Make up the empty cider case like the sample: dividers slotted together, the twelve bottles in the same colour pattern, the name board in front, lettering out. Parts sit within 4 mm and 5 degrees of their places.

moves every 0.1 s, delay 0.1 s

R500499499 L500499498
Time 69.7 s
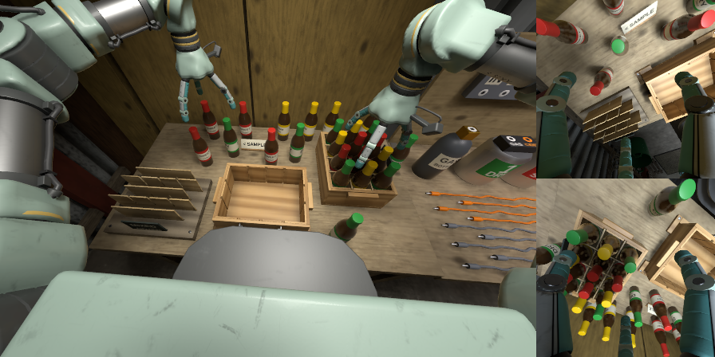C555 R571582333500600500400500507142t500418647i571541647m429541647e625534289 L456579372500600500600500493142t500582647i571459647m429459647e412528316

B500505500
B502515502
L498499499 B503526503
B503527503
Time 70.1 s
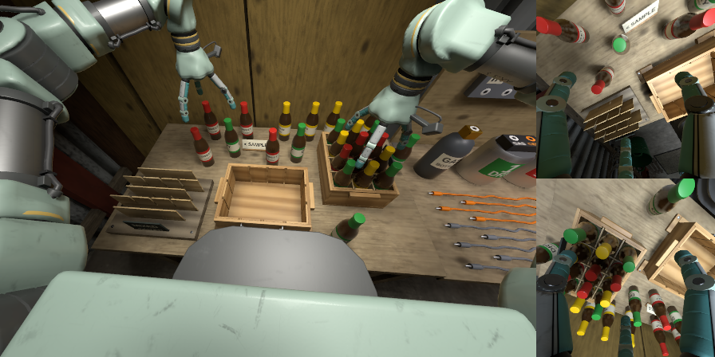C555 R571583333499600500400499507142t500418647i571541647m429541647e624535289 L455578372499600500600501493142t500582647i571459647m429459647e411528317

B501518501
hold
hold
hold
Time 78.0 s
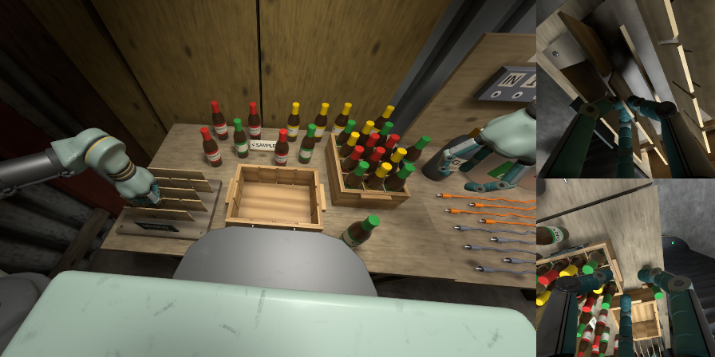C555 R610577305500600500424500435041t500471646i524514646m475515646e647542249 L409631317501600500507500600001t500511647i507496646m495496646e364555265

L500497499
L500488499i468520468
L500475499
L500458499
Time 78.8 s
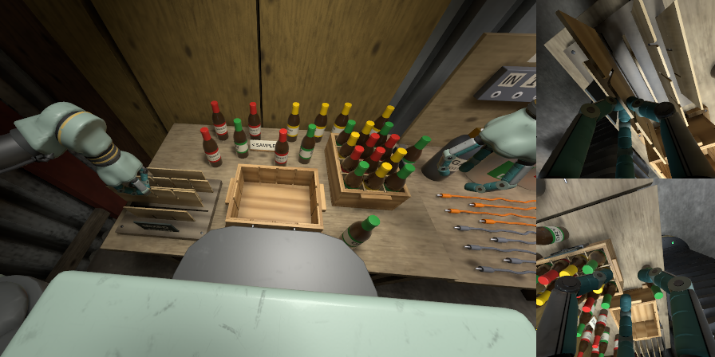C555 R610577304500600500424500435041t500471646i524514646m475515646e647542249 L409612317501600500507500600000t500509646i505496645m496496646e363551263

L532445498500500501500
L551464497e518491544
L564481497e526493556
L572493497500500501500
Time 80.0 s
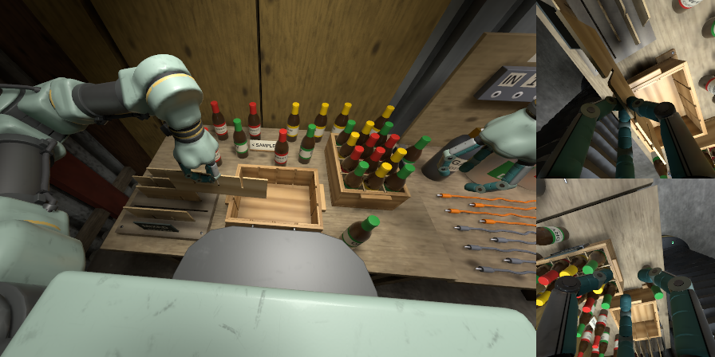C555 R610578304500600500424500435041t500471646i524514646m475515646e647542249 L467595315497600500508500600000t500509646i505496645m496496646e396548310

L575499496500500500500
L575499496500500500500
L571501496
L558508497500500500500
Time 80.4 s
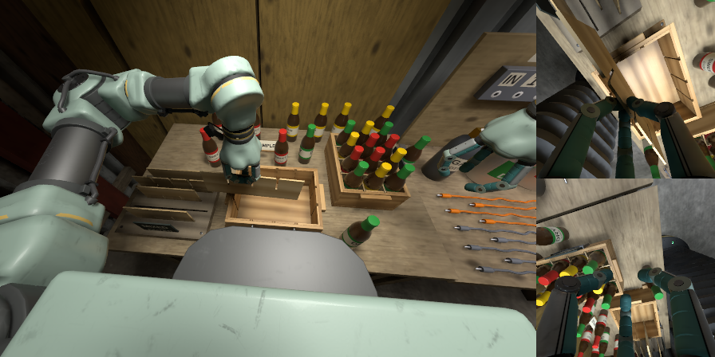C555 R610578304500600500424500435041t500471646i524514646m475515646e647542249 L491595314496600500508500600000t500509646i505496645m496496646e422548323

L541514497
L522514498
hold
L502502499
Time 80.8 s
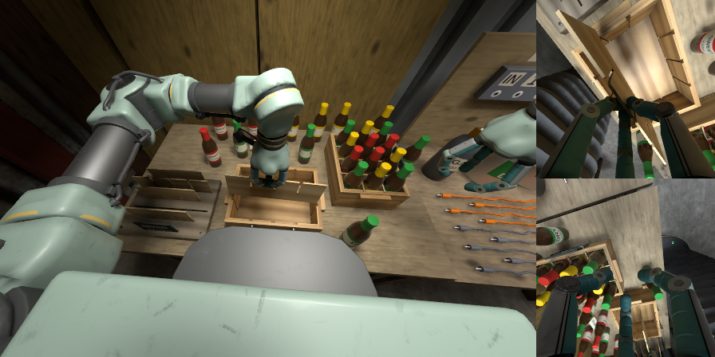C555 R610578304500600500424500435041t500471646i524514646m475515646e646541249 L504599313495600500507501600000t500509646i505496645m496496646e438550327

L499500499501500500500
hold
hold
hold
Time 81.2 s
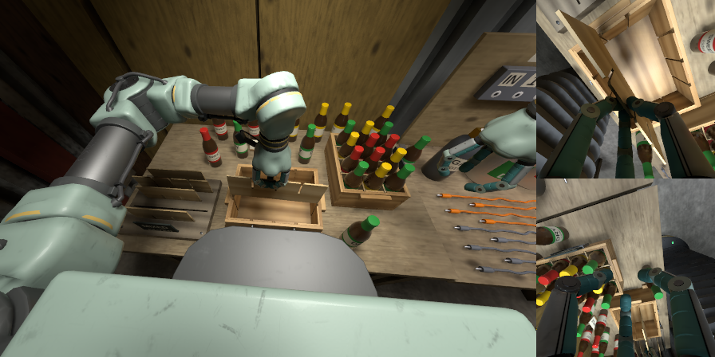C555 R610578304500600500424500435041t500471646i524514646m475515646e646541249 L505600313495600500507500600000t500509646i505496645m496496646e439551327

L499498499
hold
L498498499
L498498499
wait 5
L499503498500500499500
L499506497500499498500
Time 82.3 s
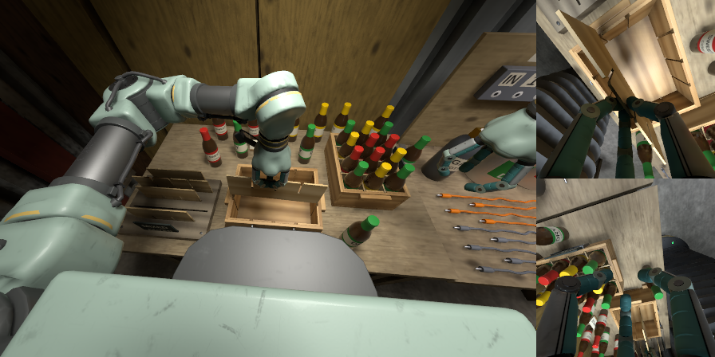C555 R610578304500600500424500435041t500471646i524514646m475515646e646541249 L504600313495600501507500600000t500509646i505496645m496496646e439550327

L499509497
L498508498
L498507498
L499506499
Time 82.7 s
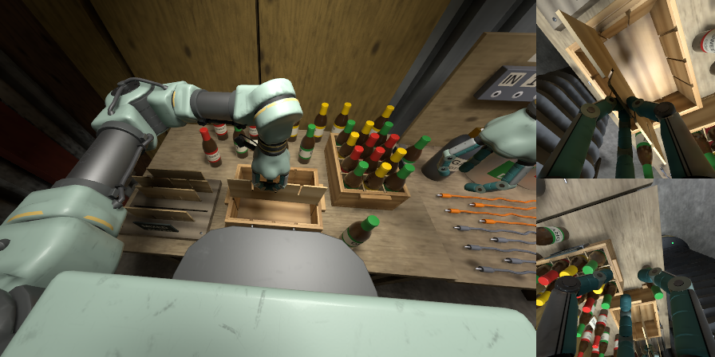C555 R610578304500600500424500435041t500471646i524514646m475515646e646541249 L504602313497600500507500600000t500509646i505496645m496496646e438553327

L501505499
L502504499
L502503499
L501503499500500499500
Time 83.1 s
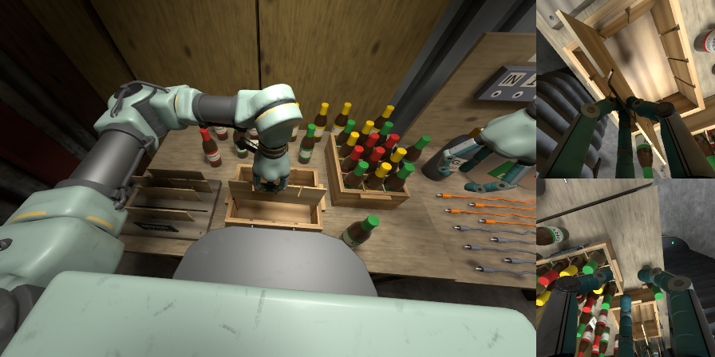C555 R610578304500600500424500435041t500471646i524514646m475515646e646541249 L505604313497600500507500600000t500509646i505496645m496496646e438554326

L499504499500500498500
L497506499500500497500
L496507499500500496500
L496509499500500496500
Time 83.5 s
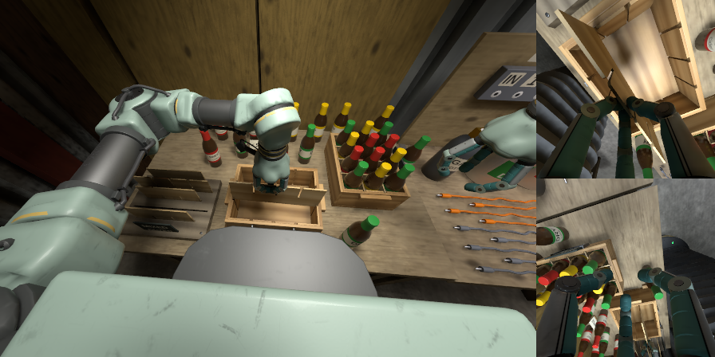C555 R610578304500600500424500435041t500471646i524514646m475515646e646541249 L505606313499600500506500600000t500509646i505496645m496496646e438556326

L496510499
L496513499500500498500
L497519499
L497524499
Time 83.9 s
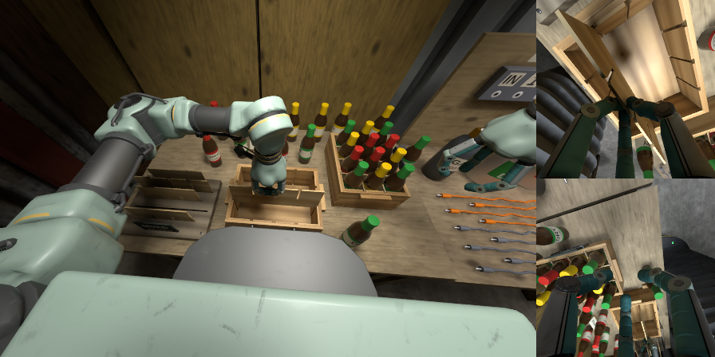C555 R610578304500600500424500435041t500471646i524514646m475515646e647541249 L504610313502600500507500600000t500509646i505496645m496496646e435560325

L498530499e497525495
L498533499
L499534499
L499532499
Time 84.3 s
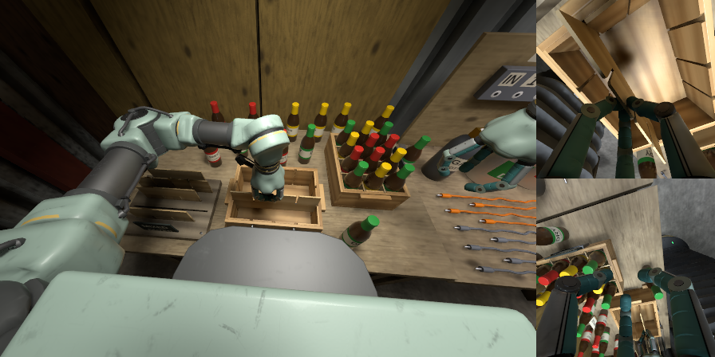C555 R610578304500600500424500435041t500471646i524514646m475515646e646542249 L504620313502600500507500600000t500509646i505496645m496496646e434567324

L499526499
L499519499
L498512499
L499507499
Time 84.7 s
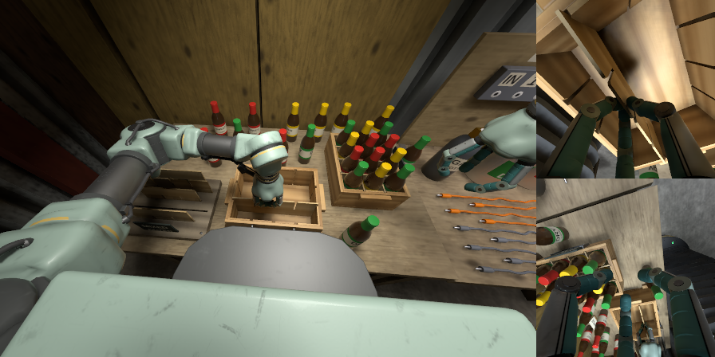C555 R610578304500600500424500435041t500471646i524514646m475515646e646542249 L504628313502600500507500600000t500509646i505496645m496496646e433573322

L499503499
hold
hold
hold
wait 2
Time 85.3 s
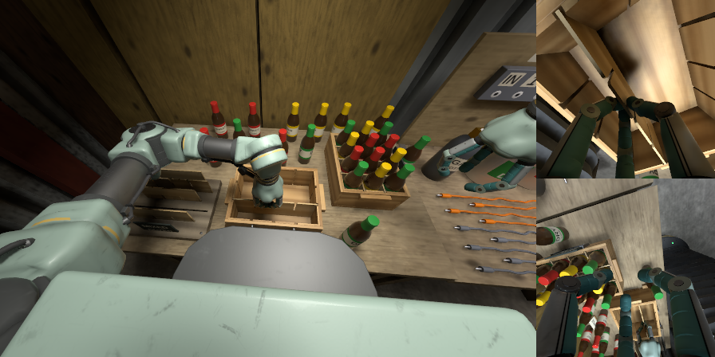C555 R610578304500600500424500435041t500471646i524514646m475515646e646542249 L504630313502600500507500600000t500510646i506496645m496496646e433574322

L499500499
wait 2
Lt500484491i482511486m518511486
Lt500500501i499500500m501500500
Lt500502500i501499500m499499500
Lt500503500i502499500m498499500
Lt500503499i502499499m497499499
Lt500507500i507497500m492496500
Lt500507499i507497500m491497500
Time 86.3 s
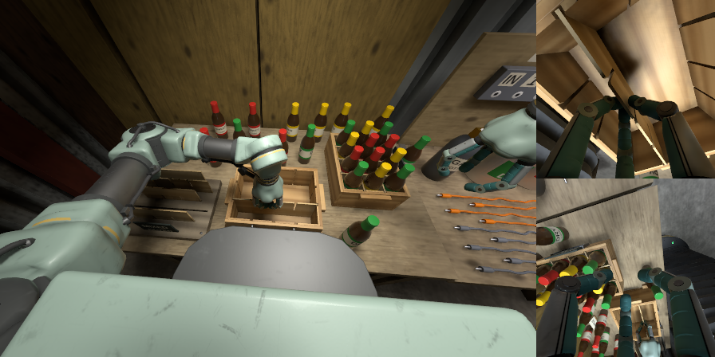C555 R610578304500600500424500435041t500471646i524514646m475515646e646542249 L504630313502600500507500600006t500513647i508494646m493494646e433574322

Lt500504500i507497501
hold
hold
hold
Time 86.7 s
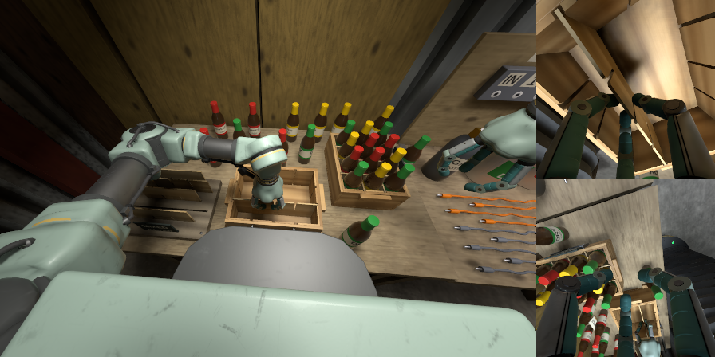C555 R610578304500600500424500435041t500471646i524514646m475515646e646542249 L504630313502600500507500600021t500519646i515491646m485491646e433574322

hold
hold
L499498499
L499489499
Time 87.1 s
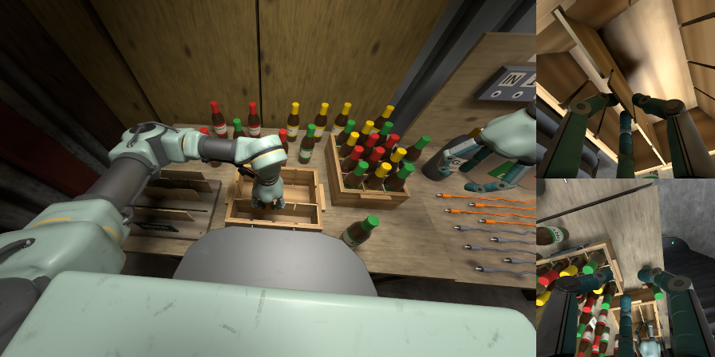C555 R610578304500600500424500435041t500471646i524514646m475515646e646542249 L504630313502600500507500600021t500519647i516490646m484491646e433574322

L498474499
L494463500
L485459502
L469467505
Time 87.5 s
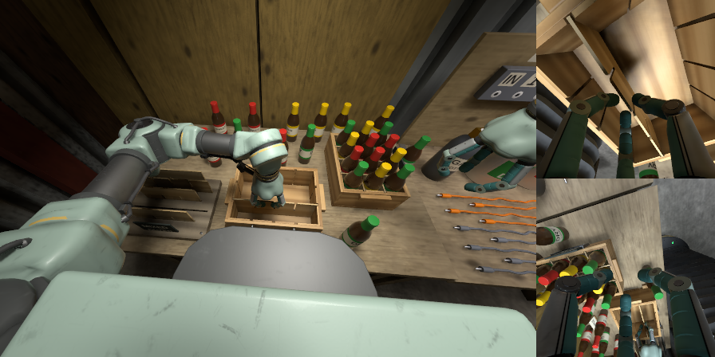C555 R610578304500600500424500435041t500471646i524514646m475515646e646542249 L504624313502600500507499600021t500519647i516490646m484491646e433571323

L451479511
L437490514
L429497516
L427499517500500501500
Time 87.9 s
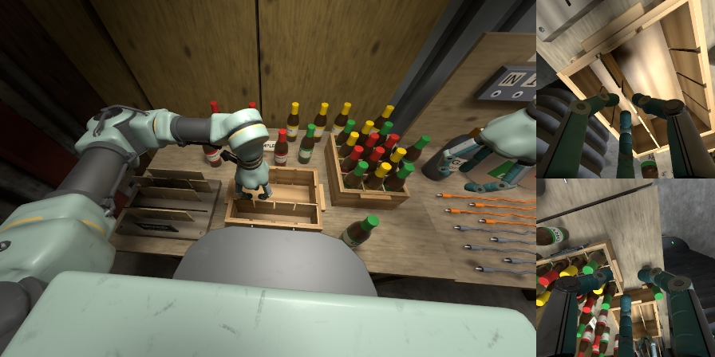C555 R610578304500600500424500435041t500471646i524514646m475515646e646541249 L491616316502600500506500600021t500519647i516490646m484491646e420564321

L426499517
L426499517
L426499517
L426500517500501501500
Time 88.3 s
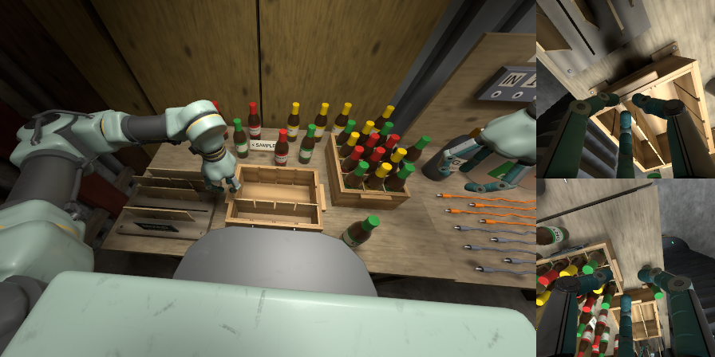C555 R610577304500600500424500435041t500471646i524514646m475515646e647542249 L468616322502600500507500600021t500519647i516490646m484491646e398560310

L426500517
L426500516
L426500517
L426500516
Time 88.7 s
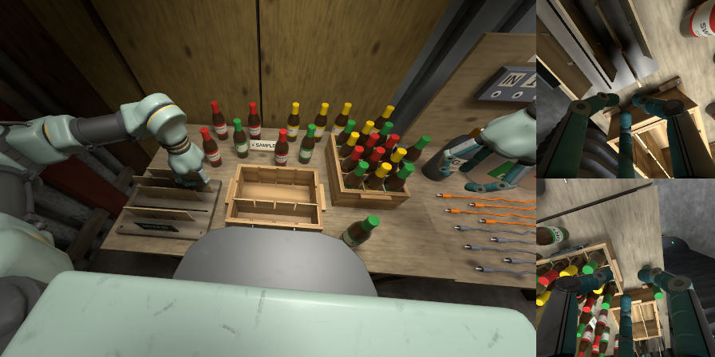C555 R610577304500600500424500435041t500471646i524514646m475515646e647542249 L445617328501600500507500600021t500519647i516490646m484491646e381557296

L426499517500500501500
L431503516
L439510514
L455519510
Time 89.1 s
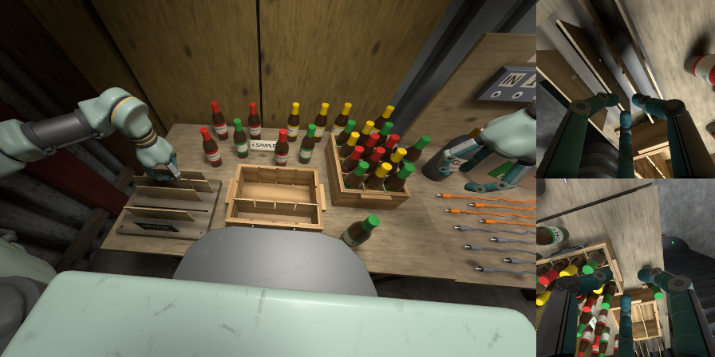C555 R610577304500600500424500435041t500471646i524514646m475515646e647542249 L422617333501600500507500600021t500519647i516490646m484491646e372554283

L473526505
L488530502
L497530500
L500525499
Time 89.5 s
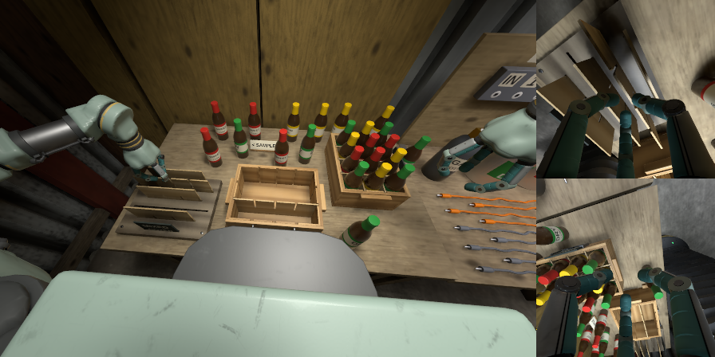C555 R610577304500600500424500435041t500471646i524514646m475515646e647542249 L411624336501600500507500600021t500519647i516490646m484491646e370556279

hold
hold
L500501499
hold
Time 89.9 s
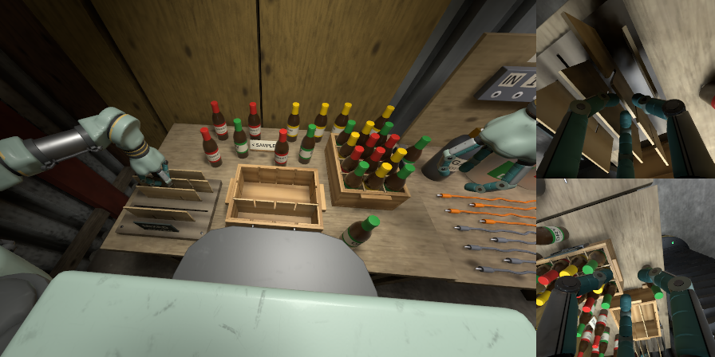C555 R610577304500600500424500435041t500471646i524514646m475515646e647542249 L410631336500600500507500600021t500519647i516490646m484491646e370558279

hold
hold
hold
L501498499
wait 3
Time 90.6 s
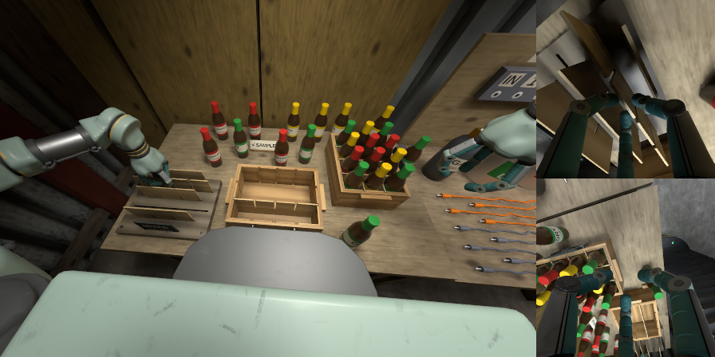C555 R610577304500600500424500435041t500471646i524514646m475515646e647542249 L411631336500600500507500600021t500519647i516490646m484491646e370558280

Lt500496500i497502500m503502500
Lt500495500i496503500
Lt500495500m504502500
Lt500495500i496503500m504502500
Lt500495500i496502500m504502500
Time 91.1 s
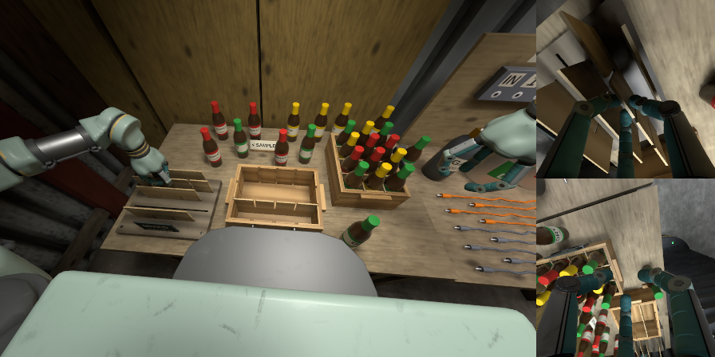C555 R610577304500600500424500435041t500471646i524514646m475515646e647542249 L411631336500600500507500600013t500514647i513493647m487493646e370558280

Lt500495500i496502500m504502500
Lt500500499i499500500m504503500
Lm504503500
Lm505504500
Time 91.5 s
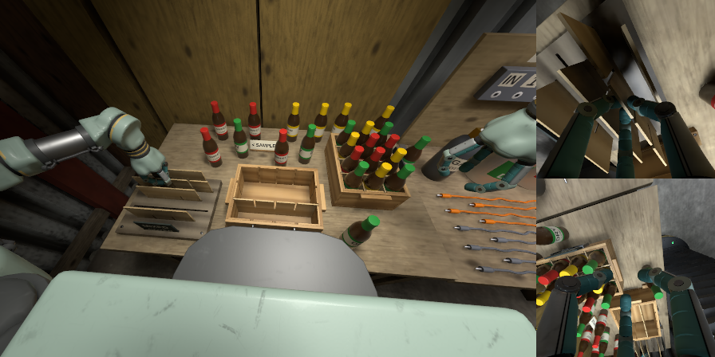C555 R610577304500600500424500435041t500471646i524514646m475515646e647542249 L411631336500600500507500600007t500512647i510493647m491494647e370558280

Lm505504500
Lt500489495i487509492m513508491
Lt500478487i474516480m524515478
L500497499t500470479i467520468m531519466
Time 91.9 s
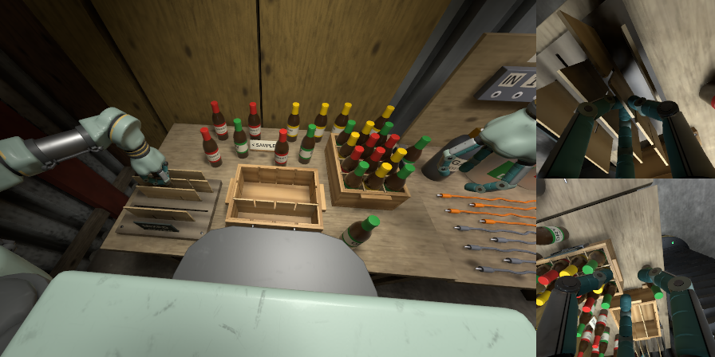C555 R610577304500600500424500435041t500471646i524514646m475515646e647542249 L411631336500600500507500600001t500512646i507496645m496496646e370558280

L500487499t500472481i469518470
L500475499m530519469
L500458499
L500445499
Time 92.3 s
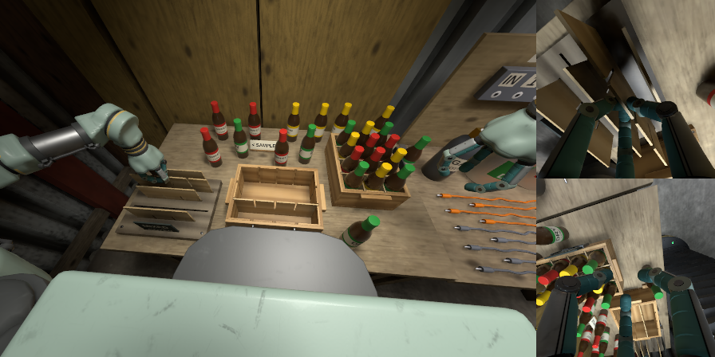C555 R610577304500600500424500435041t500471646i524514646m475515646e647542249 L411627336500600500507500600000t500510645i506496644m496496645e370557279

L500433499
L503429499
L516434498
L532446497
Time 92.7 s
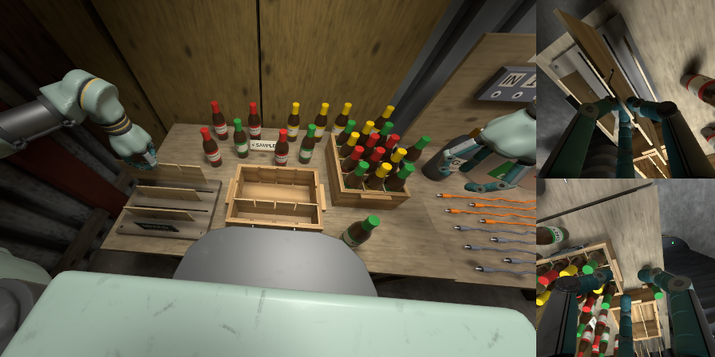C555 R610577304500600500424500435041t500471646i524514646m475515646e647542249 L411607336500600500507500600000t500510645i506496644m496496645e369551279

L551464496500500501500
L564481495
L572492494
L575497494500500501500
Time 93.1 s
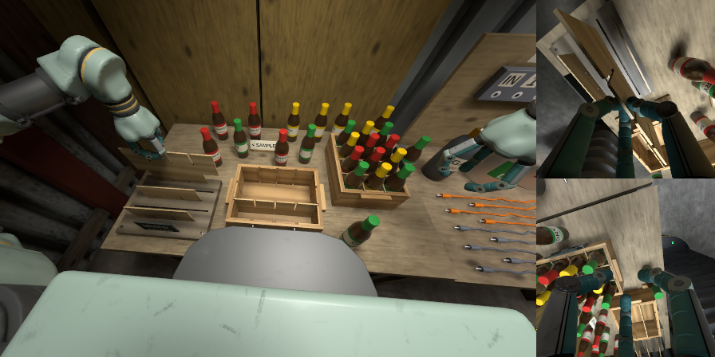C555 R610577304500600500424500435041t500471646i524514646m475515646e647542249 L426596335499600500507500600000t500510645i506496644m496496645e374546287

L576498494500500501500
L576499493
L575499493500500501500
L575499493
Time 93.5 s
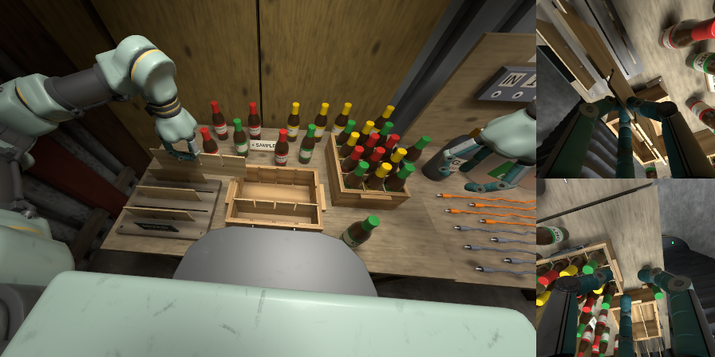C555 R610578304500600500424500435041t500471646i524514646m475515646e647542249 L450595334498600500507500600000t500510645i506496644m496496645e387546302

L575499494500500501500
L575499494
L575499494
L575499494500500501500
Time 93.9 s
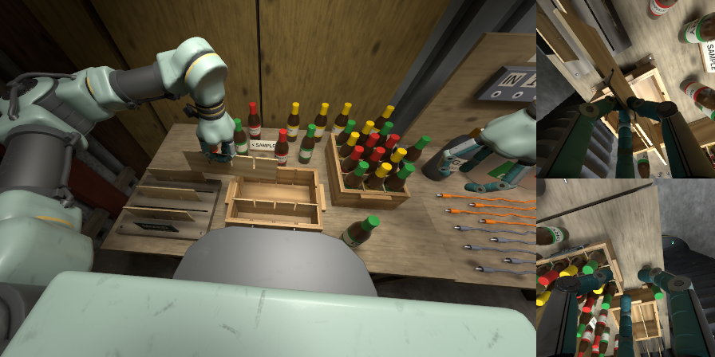C555 R610578304500600500424500435041t500471646i524514646m475515646e647542249 L474596332496600500507500600000t500510645i506496644m496496645e406547316

L574499493
L571501494
L557509495
L540516496
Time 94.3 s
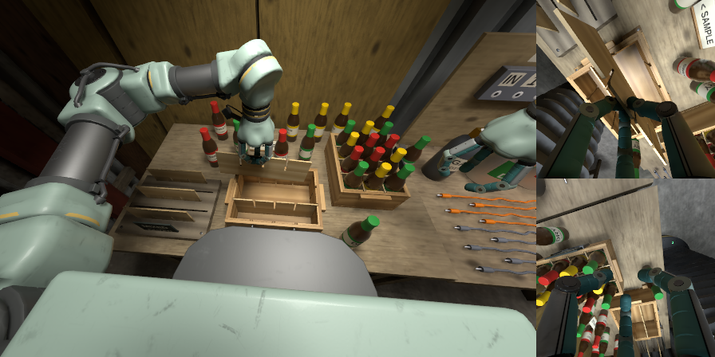C555 R610578304500600500424500435041t500471646i524514646m475515646e646542249 L498596331495600500507501600000t500510645i506496644m496496645e429547325

L521516497
hold
hold
hold
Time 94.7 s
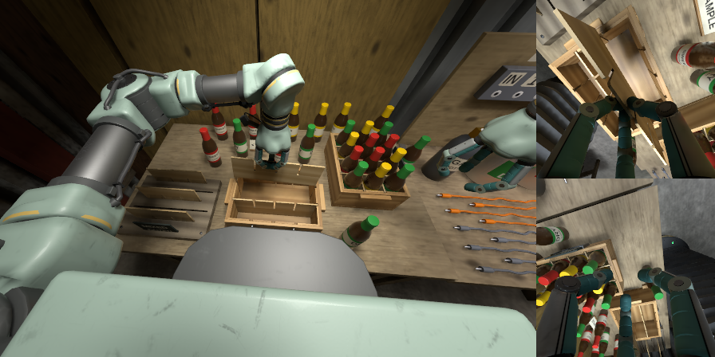C555 R610578304500600500424500435041t500471646i524514646m475515646e646541249 L506601330495600500507500600000t500510645i506496644m496496645e439550327

hold
hold
hold
hold
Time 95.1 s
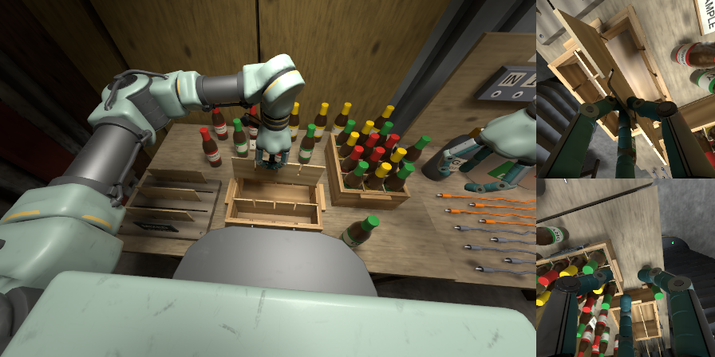C555 R610578304500600500424500435041t500471646i524514646m475515646e646541249 L506601330495600500507500600000t500510645i506496644m496496645e439550327

L498498499
L497498499
hold
hold
hold
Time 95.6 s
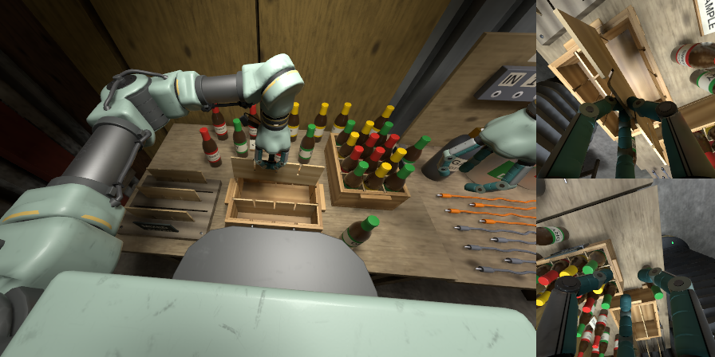C555 R610578304500600500424500435041t500471646i524514646m475515646e646541249 L505601330495600500507500600000t500510645i506496644m496496645e438550327

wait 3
L500500498
L500501498499500499500
L501503498
L500504499
L499505499500500499500
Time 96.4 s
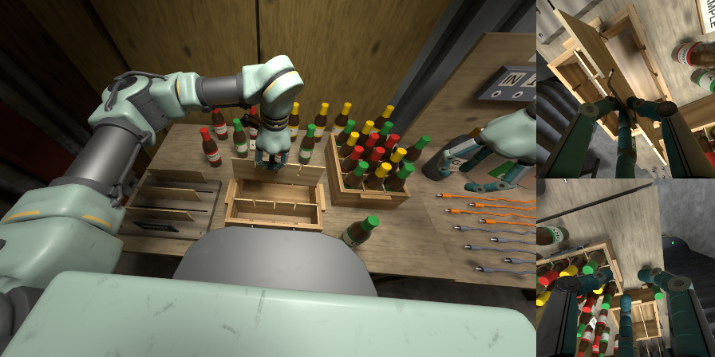C555 R610578304500600500424500435041t500471646i524514646m475515646e646541249 L506601330496600499507501600000t500510645i506496644m496496645e438551327

L499506499
L498506499
L499506499
L500505499
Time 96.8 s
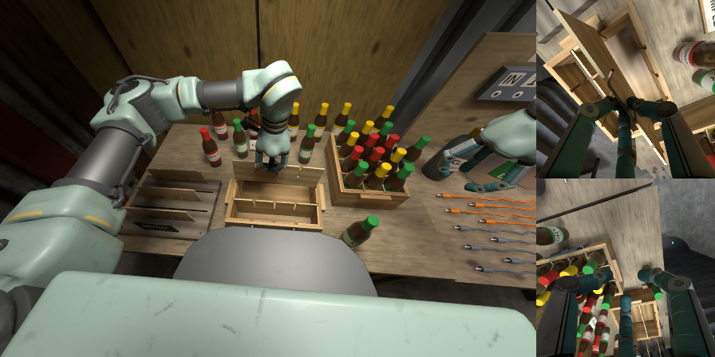C555 R610578304500600500424500435041t500471646i524514646m475515646e646541249 L506604330497600499507501600000t500510645i506496644m496496645e438552326

L502504498
L502503498
L501503498500500499500
L499504499500500498500
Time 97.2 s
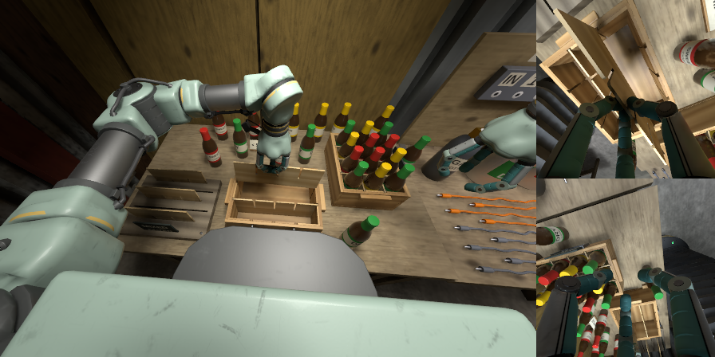C555 R610578304500600500424500435041t500471646i524514646m475515646e646541249 L507605330497600499507501600000t500510645i506496644m496496645e439554326

L497506499500500497500
L496507499500500496500
L496509499500500496500i470518471
L496510499
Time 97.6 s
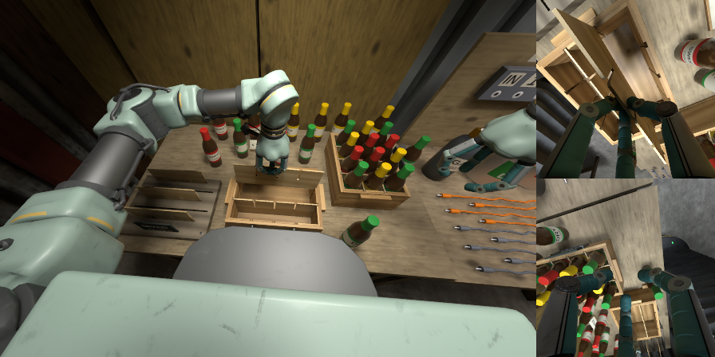C555 R610578304500600500424500435041t500471646i524514646m475515646e646542249 L506608330500600499507501600000t500510645i506496644m496496645e437556326

L496513499
L497519499e497519497
L498525500
L498530499
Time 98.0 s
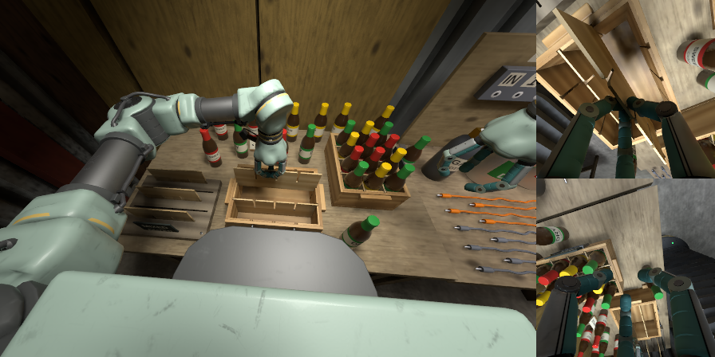C555 R610578304500600500424500435041t500471646i524514646m475515646e647542249 L505612330501600499507501600000t500510645i506496644m496496645e435560325

L498533500
L498533499
L498531499
L499525499
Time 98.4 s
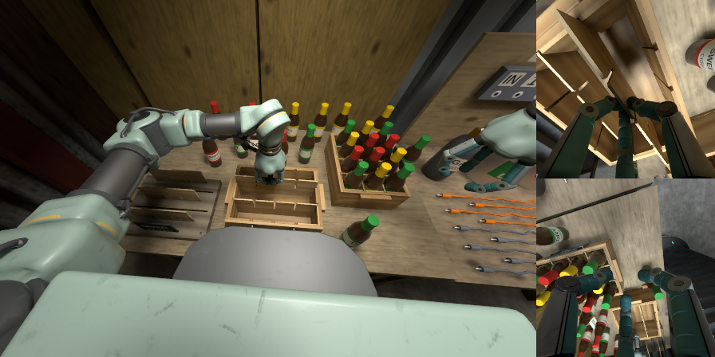C555 R610578304500600500424500435041t500471646i524514646m475515646e646541249 L505623330501600499507501600000t500510645i506496644m496496645e434568324

L499520499
L499513499
L499508499
L499503499
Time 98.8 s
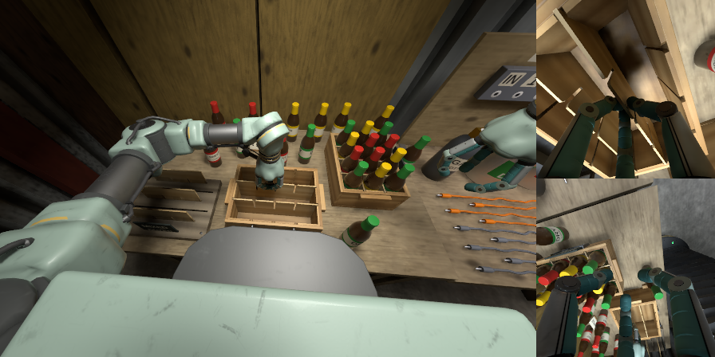C555 R610578304500600500424500435041t500471646i524514646m475515646e646541249 L505630330501600499507501600000t500510645i506496644m496496645e434572323

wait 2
Lt500479487i476514480m524515478
Lt500493496i491505494m509506494
Lt500501500i501500500m499500500
Lt500502500i502499500m499499500
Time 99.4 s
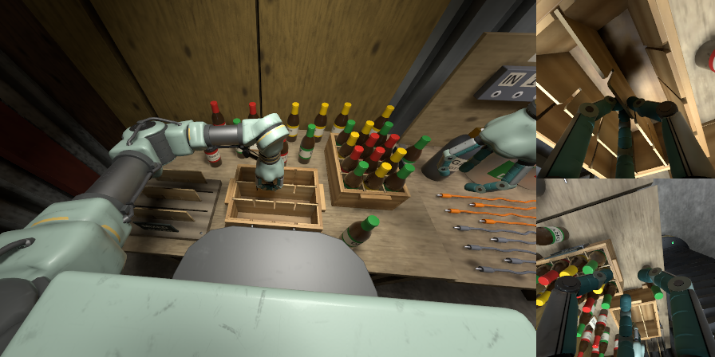C555 R610578304500600500424500435041t500471646i524514646m475515646e646541249 L505630330501600499507501600000t500511645i506495645m496496646e434573323

Lt500503500i502499500m498499500
Lt500503499i503499499m497499499
Lt500507500i506497501m491496500
L499499499t500506501i506497501m489495500
